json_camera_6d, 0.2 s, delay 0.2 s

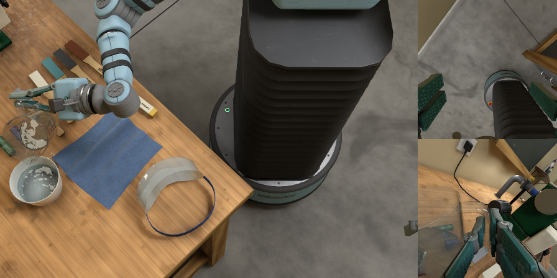R -398 -85 1052, -97 -2 26, -5 -97 -23, 7. L 460 184 976, 0 39 92, -100 0 1, 120. Camera 1096, 0 -39 -92
{"right": {"position": [-0.398, -0.085, 1.052], "rotation": [-0.256, 0.231, -0.939, -0.045, -0.973, -0.227], "gripper": 0.007}, "left": {"position": [0.460, 0.184, 0.976], "rotation": [-0.006, 0.920, -0.392, -1.000, -0.004, 0.005], "gripper": 0.120}}

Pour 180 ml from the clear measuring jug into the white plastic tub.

{"right": {"position": [-0.398, -0.090, 1.053], "rotation": [-0.268, 0.189, -0.945, -0.043, -0.982, -0.184], "gripper": 0.000}, "left": {"position": [0.460, 0.184, 0.976], "rotation": [-0.006, 0.920, -0.393, -1.000, -0.004, 0.006], "gripper": 0.120}}
